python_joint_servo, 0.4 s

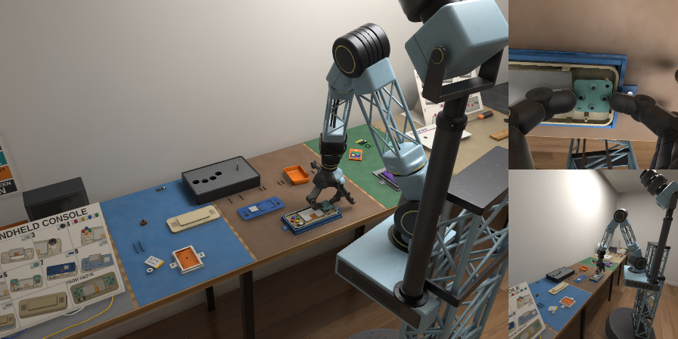R joints -24 24 -36 141 38 23 58, 466 -54 34, 2 0 -100, -22 -98 -1, 35, tips 0 -31 158, 30 100 173, 0 27 160, -30 108 171. Torso joints 487. Base. Camera -438 1036 1115, 65 -53 -55, -65 -76 -3
arm.servo_j([-0.419, 0.410, -0.620, 2.456, 0.659, 0.401, 1.015])
arm.gripper.move(0.035)
arm.move_thumb(0.000, -0.031, 0.158)
arm.move_index(0.030, 0.100, 0.173)
arm.move_middle(0.000, 0.027, 0.160)
arm.move_ring(-0.030, 0.108, 0.171)
torso.move(0.487)
base.move(0.000, 0.000, 0.000)

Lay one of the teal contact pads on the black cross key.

arm.servo_j([-0.412, 0.413, -0.611, 2.459, 0.668, 0.394, 1.007])
arm.gripper.move(0.020)
arm.move_thumb(0.000, -0.027, 0.157)
arm.move_middle(0.000, 0.022, 0.158)
arm.move_ring(-0.030, 0.112, 0.167)
